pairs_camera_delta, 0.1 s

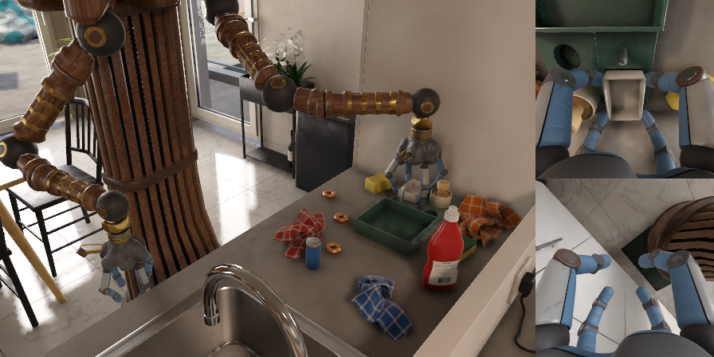R -397 318 1328, 3 88 48, 60 -40 69, 70, tips 0 -45 179, 45 0 179, 0 45 179, -45 0 179. L 460 28 1433, 6 86 51, -100 7 1, 87, tips 0 54 178, 55 -1 178, 2 -53 178, -54 1 178. Base. Camera 1686, -3 -88 -48

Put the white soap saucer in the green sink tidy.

R: position x=+0 y=+0 z=+0 rotation rx=+0.0 ry=+0.0 rz=+0.1 grip=+1 thumb thumb_x=+0 thumb_y=+0 thumb_z=+0 index index_x=+0 index_y=+0 index_z=+0 middle middle_x=+0 middle_y=+0 middle_z=+0 ring ring_x=+0 ring_y=+0 ring_z=+0 | L: position x=+0 y=+2 z=+1 grip=-15 thumb thumb_x=+1 thumb_y=-7 thumb_z=-2 index index_x=-13 index_y=+10 index_z=-3 middle middle_x=-10 middle_y=+10 middle_z=-3 ring ring_x=+13 ring_y=-10 ring_z=-3 | base forward=+0 left=+0 turn_left=+0.0
